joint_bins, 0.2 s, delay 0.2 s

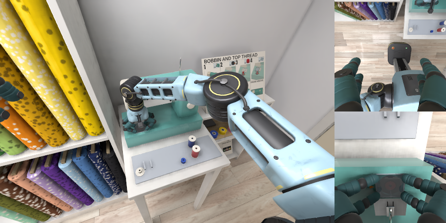R joints 97 6 -113 57 -72 74 137, 571 -41 70, 1 0 -100, -1 100 0, 36, tips 19 -26 111, 19 26 111, -19 26 111, -19 -26 111. L joints -4 144 52 99 -25 107 -41, 302 174 467, 0 0 -100, 0 -100 0, 112, tips 19 66 131, 19 -66 131, -19 -66 131, -19 66 131. Torso joints 593. Base. Head -18 42. Camera 132 -25 560, 71 -23 -67, -31 -95 0

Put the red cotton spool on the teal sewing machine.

129 128 129 127 129 130 127 81 128 129 127 128 127 127 128 128 128 128 128 128 128 128 128 128 128 128 128 255 128 128 128 128 128 128 128 128 128 128 128 128 128 128 128 128 128 128
